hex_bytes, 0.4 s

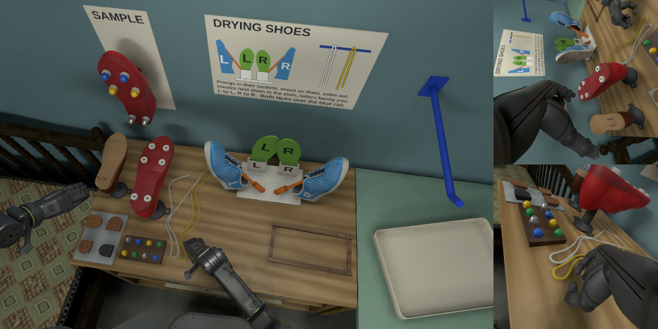R -199 1168 250, -22 97 -13, -51 0 86, 7, tips 14 26 91, 15 54 92, 5 36 63, -8 34 56, -18 33 51. L -507 862 342, -22 77 60, -94 0 -34, 81, tips 12 10 103, 18 -89 104, 3 -90 105, -11 -90 102, -23 -87 86. Base. Camera 1953, 0 88 47, 100 -1 0

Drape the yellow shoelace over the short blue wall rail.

896808924800800800EA5800800800800800800800800800800800800800800800800800800800800800000800800800800800800800800800800800800800800800800800800
